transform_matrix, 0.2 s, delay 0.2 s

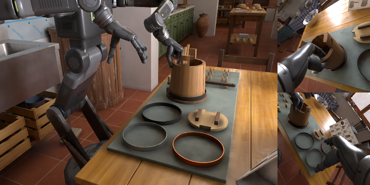R 370 -317 1092, 0 1 -100, 87 49 0, 96, tips 15 -12 123, 21 106 124, 4 106 125, -13 107 122, -28 104 102. L 447 32 976, -2 -5 -100, -87 -49 4, 9, tips 15 -34 124, 23 -58 126, 6 -58 125, -10 -43 55, -22 -41 50. Base. Camera 729 -1010 1315, -38 83 -41, 91 40 -2
right matrix: -0.489 0.873 -0.001 0.370 0.872 0.489 0.006 -0.317 0.006 0.001 -1.000 1.092; gripper: 0.096; thumb: 0.015 -0.012 0.123; index: 0.021 0.106 0.124; middle: 0.004 0.106 0.125; ring: -0.013 0.107 0.122; little: -0.028 0.104 0.102
left matrix: 0.495 -0.869 -0.021 0.447 -0.868 -0.493 -0.050 0.032 0.033 0.043 -0.999 0.976; gripper: 0.009; thumb: 0.015 -0.034 0.124; index: 0.023 -0.058 0.126; middle: 0.006 -0.058 0.125; ring: -0.010 -0.043 0.055; little: -0.022 -0.041 0.050
base: 0.000 0.000 0.000

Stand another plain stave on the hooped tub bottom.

right matrix: -0.489 0.872 -0.001 0.370 0.872 0.489 0.004 -0.317 0.004 0.002 -1.000 1.092
left matrix: 0.495 -0.869 -0.021 0.447 -0.868 -0.493 -0.049 0.032 0.032 0.043 -0.999 0.975; gripper: 0.012; thumb: 0.015 -0.032 0.124; index: 0.023 -0.060 0.125; middle: 0.006 -0.060 0.125; ring: -0.010 -0.042 0.056
